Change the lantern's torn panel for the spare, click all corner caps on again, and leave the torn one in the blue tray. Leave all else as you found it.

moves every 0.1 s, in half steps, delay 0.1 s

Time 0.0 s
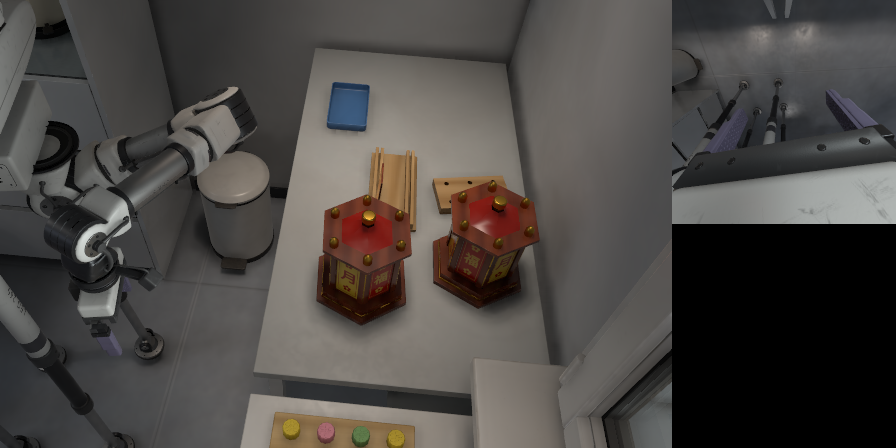C551 R418722373500600501509501400110e457680452

hold
B505499500
B518498500
B534496500
B547495500
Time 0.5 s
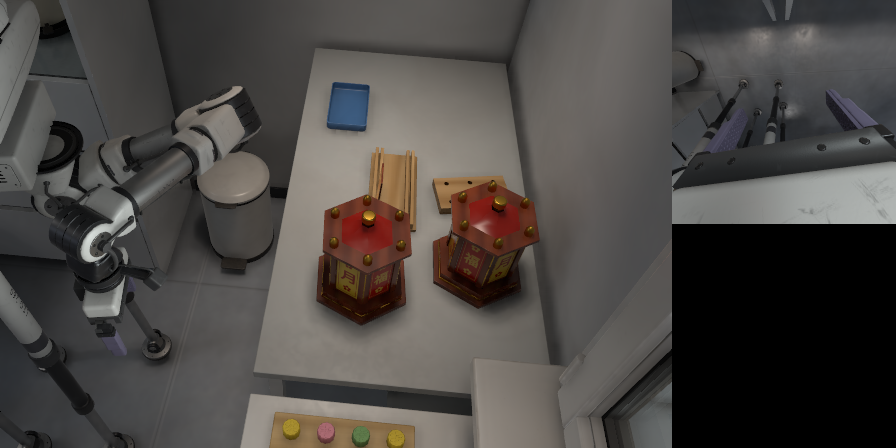C551 R422722372501600501509501400110e459680452

B551494500
B547495500
B535496500
B519498500
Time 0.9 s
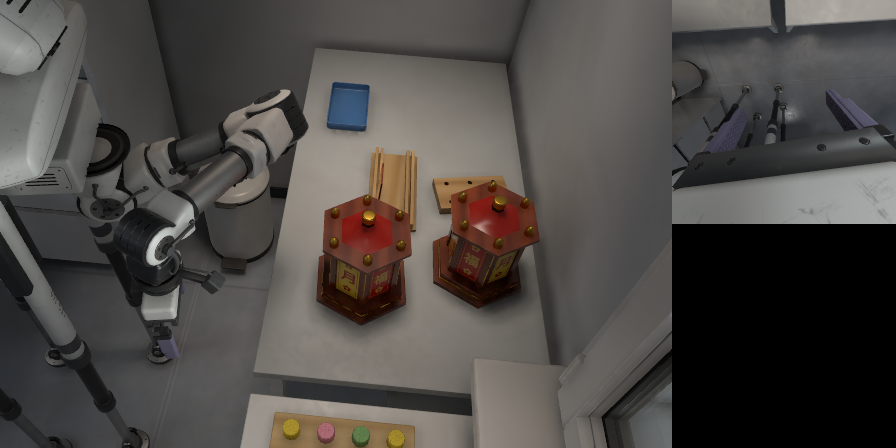C551 R443722372500600501509501400110e479680452

hold
hold
hold
hold
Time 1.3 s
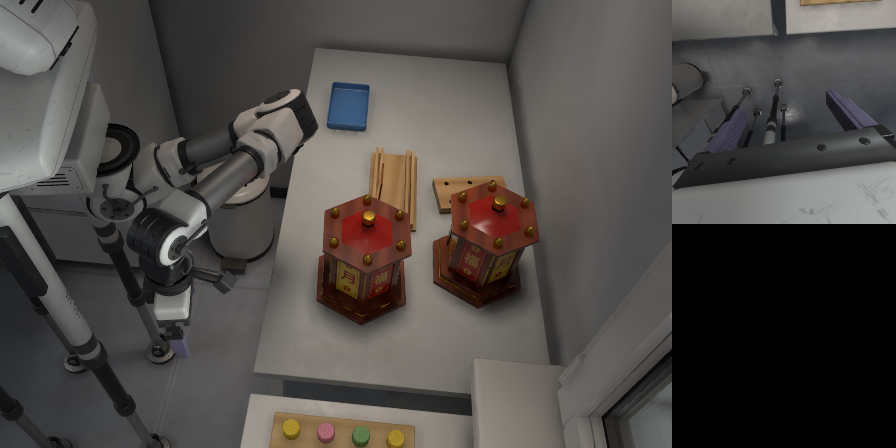C551 R445722372500600501509501400110e484680452

hold
hold
R518492514500496500460
R539484530500492500460
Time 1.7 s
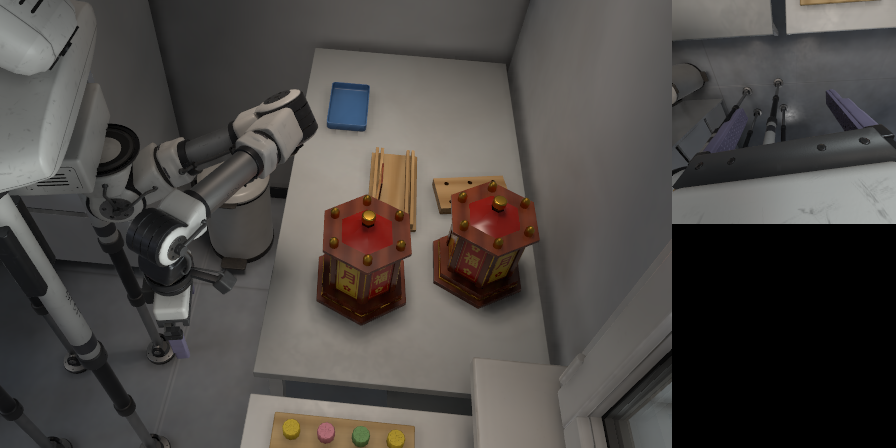C551 R445722372500600501509501400110e484680452

R561480548500488500460
R575484559500486500460
R584488564500484500460
R587490565500484500460e471510587
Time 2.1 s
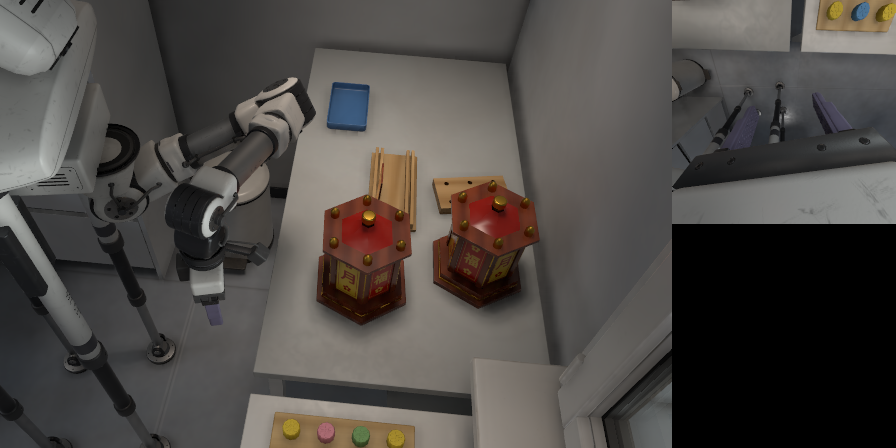C551 R459718383500600500519500402070e482683464

R588492567500484500466e459492586
R586492567500484500500
R585494566502484499500e462496565
R585498566502484499500e457488558
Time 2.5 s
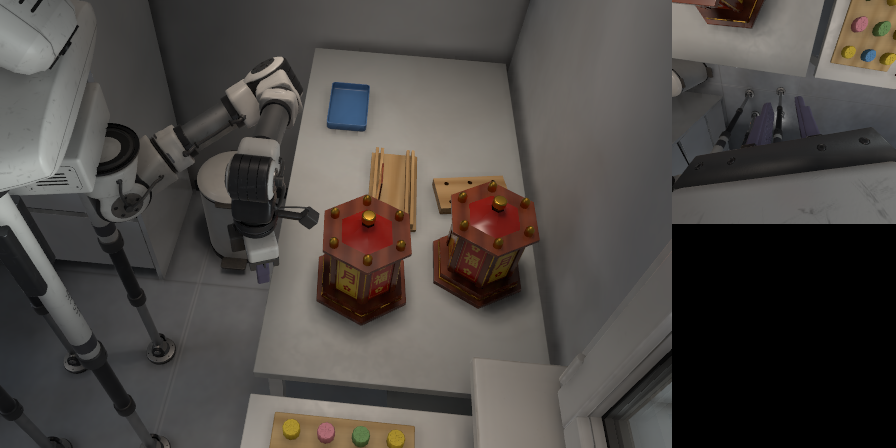C551 R477716397499600500530500405031e476685482

R585498566501484497500e463494549
R585500566499484498500
R585504566500484500500
R582508565500484500500e477500526
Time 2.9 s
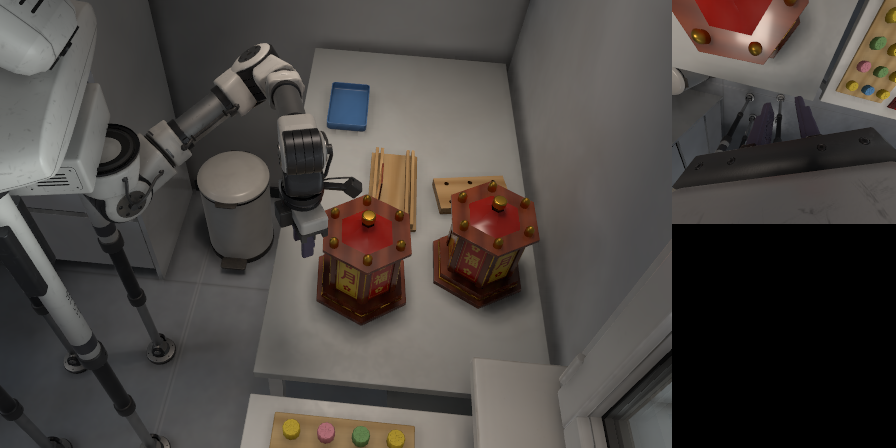C551 R495716411500600500541500409031e469685492

R570514553501488497500e473482522
R552518539501494497500e483490515
R527524520
R510526506
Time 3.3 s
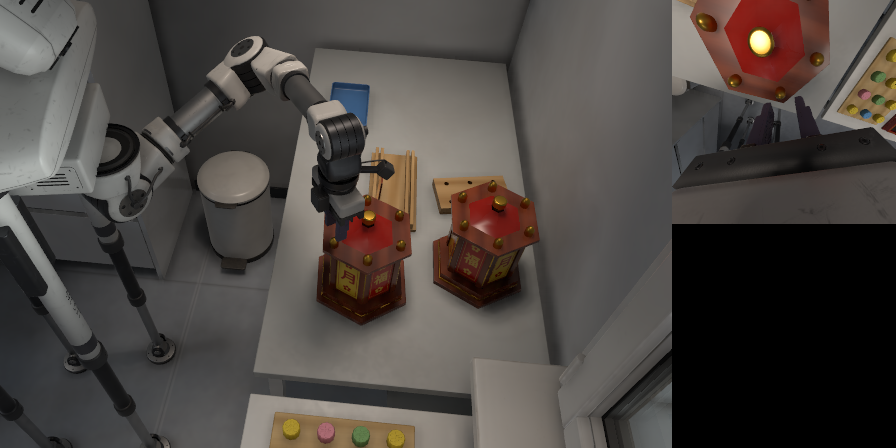C551 R508719421500600500547500412031e465684497

R500516500
hold
hold
R500500500
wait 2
R492520502
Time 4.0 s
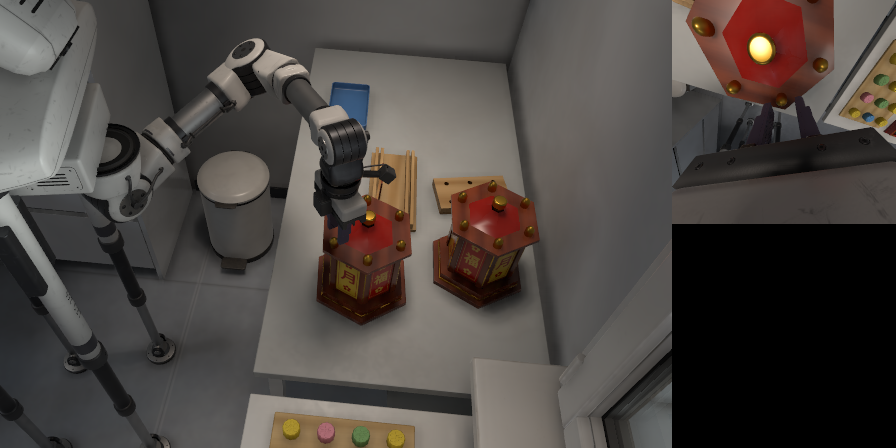C551 R508722421500600500547500412031e465686498

R487538504
R491538504
R496524502
R499518498
